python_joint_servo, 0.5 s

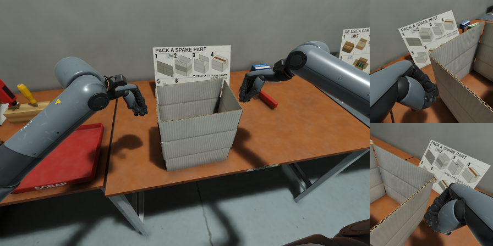R joints 13 84 -5 109 97 -62 20, 553 -351 1066, -12 36 -92, 98 17 -7, 0, tips 15 45 121, 24 51 124, 6 49 124, -13 52 121. L joints 47 42 -37 114 58 -76 53, 573 15 1066, -19 -35 -92, -95 32 7, 0, tips 15 -45 122, 24 -51 124, 6 -50 124, -13 -52 121. Torso joints 687. Base. Head -14 46. Camera 129 -20 1444, 68 -17 -72, -25 -97 0
right.servo_j([0.221, 1.458, -0.079, 1.909, 1.696, -1.074, 0.356])
right.gripper.move(0.000)
right.move_thumb(0.015, 0.045, 0.121)
right.move_index(0.024, 0.051, 0.124)
right.move_middle(0.006, 0.049, 0.124)
right.move_ring(-0.013, 0.052, 0.121)
left.servo_j([0.816, 0.737, -0.642, 1.990, 1.018, -1.326, 0.926])
left.gripper.move(0.000)
left.move_thumb(0.015, -0.045, 0.122)
left.move_index(0.024, -0.051, 0.124)
left.move_middle(0.006, -0.050, 0.124)
left.move_ring(-0.013, -0.052, 0.121)
torso.move(0.687)
base.move(0.000, 0.000, 0.000)
head.move(-0.248, 0.798)

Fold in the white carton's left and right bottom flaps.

right.servo_j([0.405, 1.368, -0.250, 1.994, 1.566, -1.092, 0.502])
right.move_thumb(0.023, 0.077, 0.102)
right.move_index(0.022, 0.028, 0.112)
right.move_middle(0.006, 0.040, 0.117)
left.servo_j([0.909, 0.579, -0.773, 1.959, 0.853, -1.366, 1.131])
left.move_thumb(0.023, -0.077, 0.102)
left.move_index(0.022, -0.029, 0.112)
left.move_middle(0.006, -0.039, 0.119)
